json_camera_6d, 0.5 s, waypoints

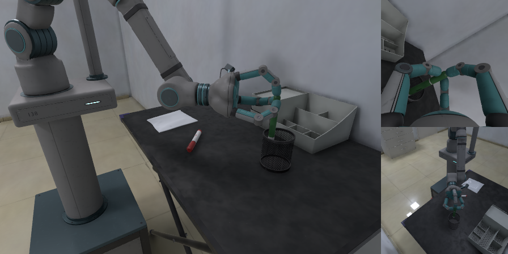R 225 -71 570, 96 8 -27, -26 -6 -96, 15, tips 0 -19 160, 13 7 159, -16 9 160. Camera 1129, -4 -90 -43
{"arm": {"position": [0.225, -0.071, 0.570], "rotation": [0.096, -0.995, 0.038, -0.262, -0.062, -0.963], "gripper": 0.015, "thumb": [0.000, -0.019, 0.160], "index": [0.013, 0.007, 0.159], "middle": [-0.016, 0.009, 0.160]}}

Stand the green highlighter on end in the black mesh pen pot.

{"arm": {"position": [0.222, -0.016, 0.598], "rotation": [0.110, -0.994, 0.020, -0.254, -0.048, -0.966], "gripper": 0.000, "thumb": [0.000, -0.016, 0.158], "index": [0.013, 0.006, 0.158], "middle": [-0.014, 0.005, 0.158]}}
